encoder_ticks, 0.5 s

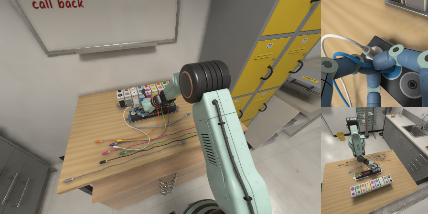R joints 2 39 95 82 46 24, 620 159 78, 39 70 -60, 15 -69 -71, 1, tips 0 -4 133, 15 -1 128, -5 2 133. Torso joints 291. Base. Camera 47 185 646, 68 -23 -70, -32 -95 0
2069,2494,3124,2985,2573,2322,1,0,-4,133,15,-1,128,-5,2,133,291,0,0,2048

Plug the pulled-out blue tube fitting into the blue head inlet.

2073,2500,3111,2979,2574,2327,27,0,21,108,-16,-9,102,23,-14,94,291,0,0,2048
